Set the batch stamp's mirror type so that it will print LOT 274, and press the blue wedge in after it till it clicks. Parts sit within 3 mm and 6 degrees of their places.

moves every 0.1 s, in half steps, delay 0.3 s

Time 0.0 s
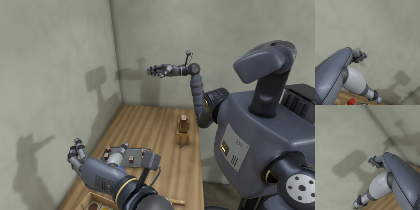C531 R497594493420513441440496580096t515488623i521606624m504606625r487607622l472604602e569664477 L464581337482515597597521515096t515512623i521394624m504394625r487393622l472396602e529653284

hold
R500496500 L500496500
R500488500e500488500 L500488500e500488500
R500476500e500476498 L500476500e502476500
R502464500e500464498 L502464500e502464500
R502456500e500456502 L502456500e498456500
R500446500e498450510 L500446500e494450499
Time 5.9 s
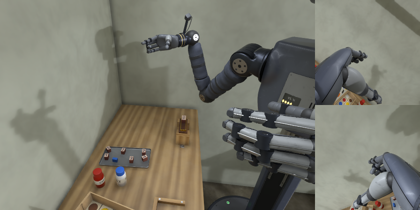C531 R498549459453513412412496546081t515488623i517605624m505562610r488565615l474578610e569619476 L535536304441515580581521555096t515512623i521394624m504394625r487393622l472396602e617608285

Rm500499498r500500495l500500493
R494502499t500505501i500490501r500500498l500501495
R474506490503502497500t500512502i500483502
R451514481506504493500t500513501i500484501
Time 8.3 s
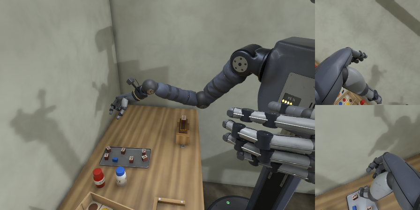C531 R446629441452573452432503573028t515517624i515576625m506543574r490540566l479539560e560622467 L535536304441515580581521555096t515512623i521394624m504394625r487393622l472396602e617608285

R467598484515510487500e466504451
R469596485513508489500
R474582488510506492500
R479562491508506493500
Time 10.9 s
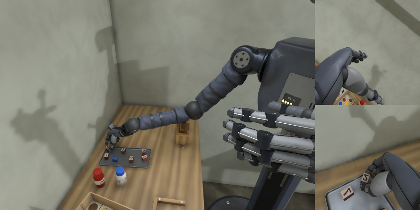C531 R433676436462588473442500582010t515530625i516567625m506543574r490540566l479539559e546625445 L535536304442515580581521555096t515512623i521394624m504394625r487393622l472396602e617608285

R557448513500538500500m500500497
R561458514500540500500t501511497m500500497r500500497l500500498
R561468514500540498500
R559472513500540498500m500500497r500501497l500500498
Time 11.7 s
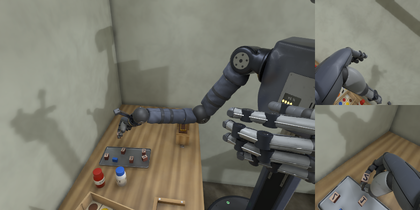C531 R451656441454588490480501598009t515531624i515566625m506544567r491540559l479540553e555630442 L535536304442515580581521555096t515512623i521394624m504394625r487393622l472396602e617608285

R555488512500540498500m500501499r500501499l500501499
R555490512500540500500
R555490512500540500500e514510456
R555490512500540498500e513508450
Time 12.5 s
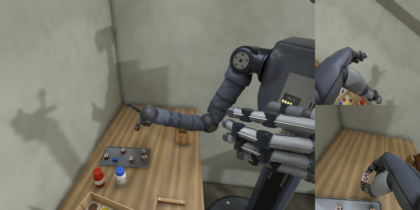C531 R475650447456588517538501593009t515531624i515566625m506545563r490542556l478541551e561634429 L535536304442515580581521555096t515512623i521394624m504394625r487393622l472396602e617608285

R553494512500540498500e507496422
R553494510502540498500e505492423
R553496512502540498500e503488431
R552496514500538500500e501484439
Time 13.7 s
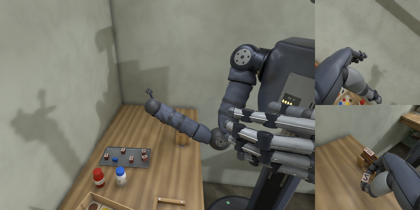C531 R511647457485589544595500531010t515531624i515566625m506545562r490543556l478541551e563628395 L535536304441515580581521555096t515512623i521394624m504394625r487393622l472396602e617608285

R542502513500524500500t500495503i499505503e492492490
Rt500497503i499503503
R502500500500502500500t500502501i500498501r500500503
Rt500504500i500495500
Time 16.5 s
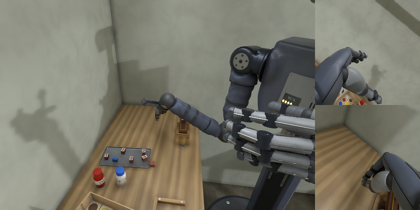C531 R498647461487598512486486598000t515539625i517550625m507543573r490541565l479539559e580638418 L535536304442515580581521555096t515512623i521394624m504394625r487393622l472396602e617608285

R491528441523400472500e536498549
R493530441522402476500e533496546
R492532443520406482500t500504499e528494541
R494530445519412488500i500501500e527492537
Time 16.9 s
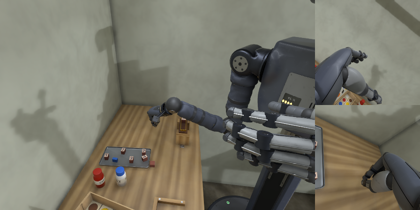C531 R495651450499597523421485559000t515539625i517550625m507543573r490541565l479539559e589639430 L535536304442515580581521555096t515512623i521394624m504394625r487393622l472396602e617608285

R495528448518416494500e523492534
R499524449516418500500t500503499e523492534
R501522451518424504500i500502500e521492533
R502518455517430508500e519490533
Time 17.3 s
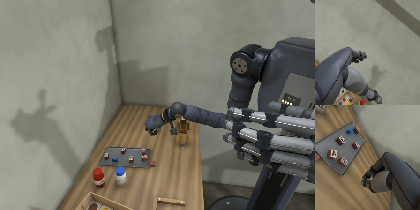C531 R493657438492593536400495492000t515539625i517550625m507543573r490541565l479539559e595637439 L535536304442515580581521555096t515512623i521394624m504394625r487393622l472396602e617608285

R505514458514434511500i500501500e517490533
R507510461513440513500t500504499e518488531
R508506463511446517500e516488528
R507504467510452519500e515488526
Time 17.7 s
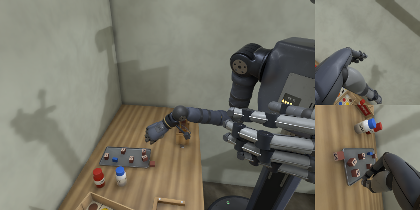C531 R492662427469587538421498439000t515539625i517550625m507543573r490541565l479539559e599636446 L535536304442515580581521555096t515512623i521394624m504394625r487393622l472396602e617608285

R508504471510458519500e513490525
R508500475508462518500t500503499i500502500e511490525
R509500479506468518500e511490523
R506498483506474518500e510490519
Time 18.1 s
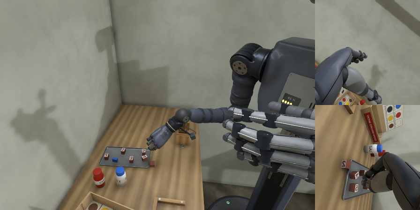C531 R493663418446579528452498412000t514539625i517550625m507543573r490541565l479539559e603633452 L535536304442515580581521555096t515512623i521394624m504394625r487393622l472396602e617608285

R507498487507478516500e509490516
R507496489505480515500t500504499i500501500e507490516
R506496491503484513500e507492514
R504498493502488511500e504494511
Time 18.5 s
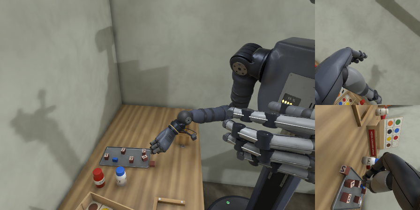C531 R494662413430569517475498403000t514539625i518550625m507543573r490541565l479539559e605631456 L535536304442515580581521555096t515512623i521394624m504394625r487393622l472396602e617608285

R503498495502492509500t500503499e502496509
R503498497503494507500i500502500
R502498498501496504500e501498504
hold
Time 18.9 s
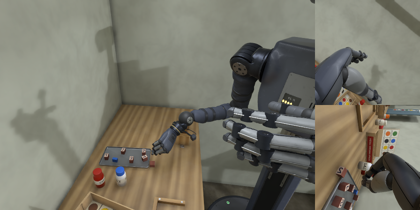C531 R495661411422561510487499401000t514539625i518550625m507543573r490541565l479539559e607630459 L535536304442515580581521555096t515512623i521394624m504394625r487393622l472396602e617608285

Rt500504499i500501500
Rl500500499
Rm500500499
Rt500503499
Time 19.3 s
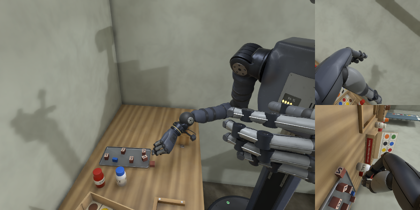C531 R495661410419559508490500401000t514539625i518550625m507543573r490541565l479539559e607629460 L535536304442515580581521555096t515512623i521394624m504394625r487393622l472396602e617608285

R500500500
hold
hold
Rt500504499
hold
hold
hold
Rt500503499i500502500
hold
hold
hold
Rt500504499
Rr500500499
hold
hold
Rt500503499
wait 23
R500508500500498500500t500503499i500502500
R500516500500496500500t500495500i499510502r500500501e488490524
R500524500500496498500t500482500i498522502m500500501l501500501e479484538
R500530502500494498500t500477500i497528501m500500502r500500502e478486536
R502534502500494498500i498521498e481488529
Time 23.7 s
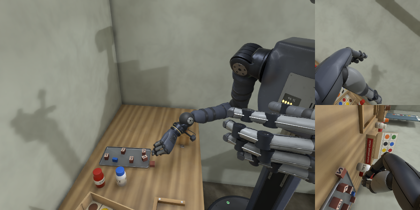C531 R495662410419559508491500400000t514539624i518550625m507543573r490541564l478539558e607629461 L535536304442515580581521555096t515512623i521394624m504394625r487393622l472396602e617608285

R502534500500494498500l500500501e480490524
R500530498500494500500t501497499i500503499e481490522
R500526498500494500500t501500500
R502518500i500499500
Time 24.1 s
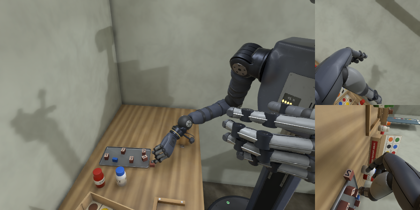C531 R495669410420560505494501400028t514517625i515577626m507543574r491541566l479539559e603626468 L535536304442515580581521555096t515512623i521394624m504394625r487393622l472396602e617608285

R502514502500498498500t500501500
hold
hold
Rt500501500i500499500
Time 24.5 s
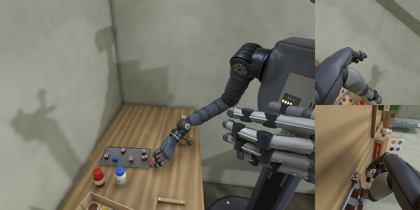C531 R495674410420560502498501400030t515516624i515578626m507543574r491541566l479539560e599624471 L535536304442515580581521555096t515512623i521394624m504394625r487393622l472396602e617608285

hold
R498502500t500503500i500496500
R498514498498502502500t500504500i500495500
R499524496t500504500i500495500
R498524498t500504500i500495500
R498518500t500504500i500495500
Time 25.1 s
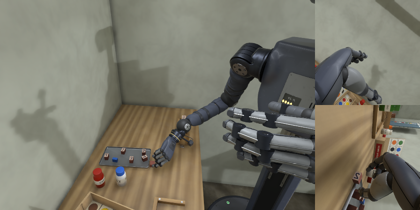C531 R495674410420560502498501400027t515518624i515576625m507543574r491541566l479539560e598624472 L535536304442515580581521555096t515512623i521394624m504394625r487393622l472396602e617608285

R500510500i500495500
R502506500t500504500i500495500
Rt500504500i500495500
Ri500495500
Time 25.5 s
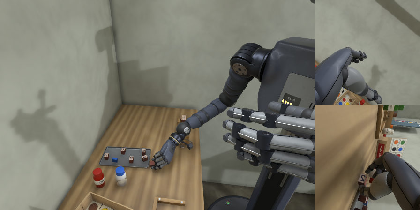C531 R494679410420560502497500400019t515522624i515570626m507543574r491541566l479539560e596624472 L535536304442515580581521555096t515512623i521394624m504394625r487393622l472396602e617608285

Rt500504500i500495500
Rt500502500i500497499
Rt500507499i501493498m500500498r500500498l500500499
Rt501511497i502489496m500500497r499500497l500500497
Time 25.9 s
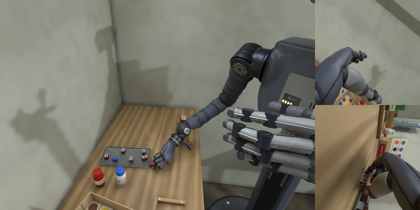C531 R495680410420560502497500400013t515526624i515564626m507543574r491541566l479539560e596624473 L535536304442515580581521555096t515512623i521394624m504394625r487393622l472396602e617608285

R500494500t501513496i502488496m500500497l501500497
R500472500t501514496i502487496m500500497r500500497
R502450502497504497500m500500497r500500497l501501497
R506440510488512489500m500500497e540510476
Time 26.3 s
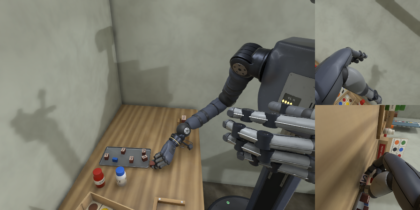C531 R495680410420560502497500400011t515527625i516562625m507544573r490541565l479539559e596624473 L535536304442515580581521555096t515512623i521394624m504394625r487393622l472396602e617608285

R511438515481518483500m500500497r500500497l500500498
R514444520477522483500m500500497r500500497l500500498
R517452526478524481500
R520460529476524480500m500500497r500501497l500501498e531490501
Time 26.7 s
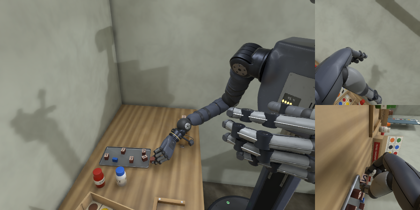C531 R495671411422563503493496400010t515528624i516562625m507544569r490541561l479540555e601625470 L535536304442515580581521555096t515512623i521394624m504394625r487393622l472396602e617608285

R520464531476524480500e526484514
R520470531478522481500e522478521
R522472531477522483500m500501498r500501499l500501499e524478520
R522474531475524482500e523474524
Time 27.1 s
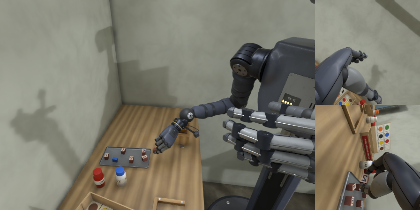C531 R499661416432574503475481405010t515528624i516562625m507544566r490541558l479540553e609625467 L535536304442515580581521555096t515512623i521394624m504394625r487393622l472396602e617608285

R521478533476524480500e525478518
R521480533476522480500r499501499e526478514
R523484534476522480500e525474518
R523486534478524481500e526474514
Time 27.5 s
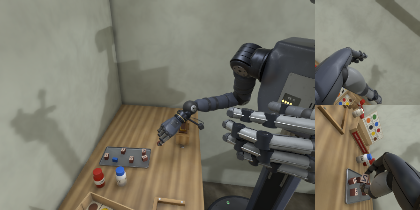C531 R504655422444583500456470415011t515528624i516562625m507545563r490542557l478541551e614620472 L535536304442515580581521555096t515512623i521394624m504394625r487393622l472396602e617608285

R523486536478524481500e528482504
R523486534476522480500e530488494
R523490534478522481500e530488494
R523490536478524481500e528486494
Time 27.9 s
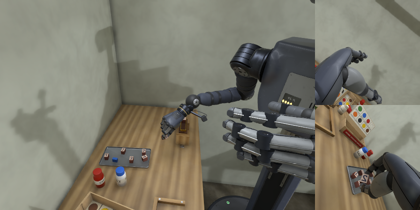C531 R510651430456590493438464430011t515528624i516562625m507545563r490543556l478541551e620614475 L535536304442515580581521555096t515512623i521394624m504394625r487393622l472396602e617608285

R523492536476524480500e528486494
R523492536476522480500e526486495
R525494536478522481500
R524494538478524481500
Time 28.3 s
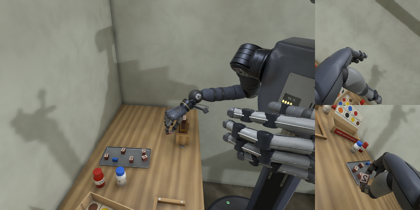C531 R515649437467593484422464449011t515528624i516562625m507545563r490543556l478541551e626612474 L535536304442515580581521555096t515512623i521394624m504394625r487393622l472396602e617608285

R526494539478524481500
R526496539476522480500e524492485
R526498541476522480500e522494484
R528498541476522480500
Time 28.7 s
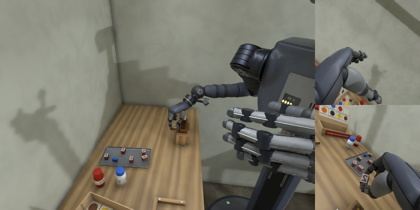C531 R521647444477593472410469470011t515528624i516562625m507545563r490543556l478541551e632608473 L535536304442515580581521555096t515512623i521394624m504394625r487393622l472396602e617608285

R530498541478522481500
R531500544478524481500
R533502546478524481500
R534506549478522481500
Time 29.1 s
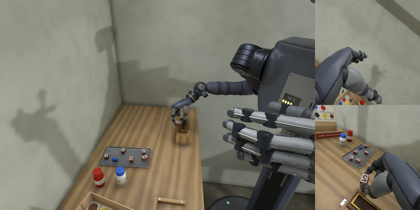C531 R527647452485590458403479490011t515528624i516562625m507545563r490543556l478541551e636606471 L535536304442515580581521555096t515512623i521394624m504394625r487393622l472396602e617608285

R534512549477520483500
R522522531486514489500
R508530510
R500522500
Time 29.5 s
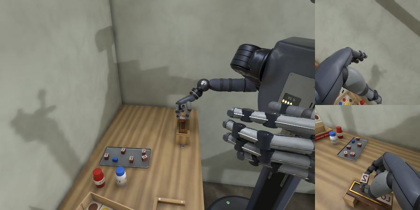C531 R534647461489583446401493510011t515528624i516562625m507545563r490543556l478541551e641601471 L535536304442515580581521555096t515512623i521394624m504394625r487393622l472396602e617608285

R498512498
R500504500
Rt502513497
hold
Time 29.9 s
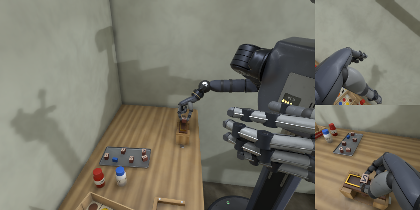C531 R537652465489580441401499516011t515528624i516562625m507545563r490543556l478541551e641602470 L535536304442515580581521555096t515512623i521394624m504394625r487393622l472396602e617608285

hold
hold
R500504502
R499508506498498500500
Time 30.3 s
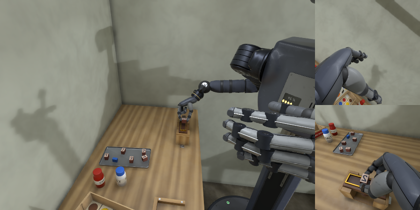C531 R537652465489580441401499516011t516528624i516562625m507545563r490543556l478541551e641602470 L535536304442515580581521555096t515512623i521394624m504394625r487393622l472396602e617608285

R499508506
R499510504
R500512502
R500510502
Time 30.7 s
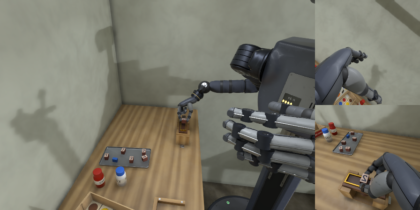C531 R537653466490580441401499516011t516528624i516562625m507545563r490543556l478541551e641602470 L535536304442515580581521555096t515512623i521394624m504394625r487393622l472396602e617608285

R502508502
R501506504
R501504504
hold
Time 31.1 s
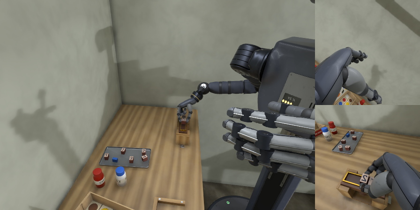C531 R537655467490580441401499515011t516528624i516562625m507545563r490543556l478541551e640603470 L535536304442515580581521555096t515512623i521394624m504394625r487393622l472396602e617608285

hold
Rt501509498i501492498
Rt500502500i500498500
R500498500t500499500i500501500
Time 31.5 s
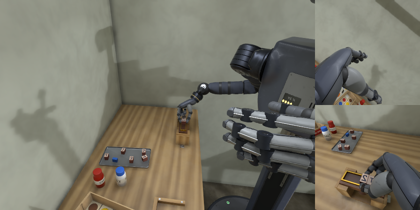C531 R537656467490580441401499515011t516528624i516562625m507545563r490543556l478541551e640604470 L535536304442515580581521555096t515512623i521394624m504394625r487393622l472396602e617608285

R500494500t500498500i500502500
R500480500t500497500i500503500
R498470500t500495500i500506500m500500501r500500501l500500501
R483470492500504500500t500491500i500511500m500499505r500500503
